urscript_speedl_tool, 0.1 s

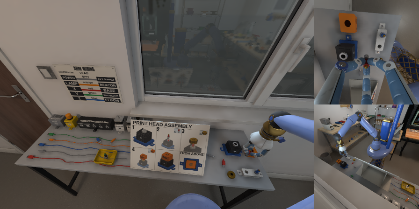R 499 624 338, -1 100 0, -52 0 -86, 8, tips 0 -12 146, 9 5 146, -11 6 146. Base. Camera 765, 0 65 76, 100 0 0

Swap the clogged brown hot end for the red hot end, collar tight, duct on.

speedl(in_tool([-0.117, -0.156, 0.013, 0.01, 0.02, -0.26]), a=5)
rq_move(255)
set_thumb([0.000, 0.000, 0.000])
set_index([0.000, 0.000, 0.000])
set_middle([0.000, 0.000, 0.000])
set_base([0.000, 0.000, 0.00])
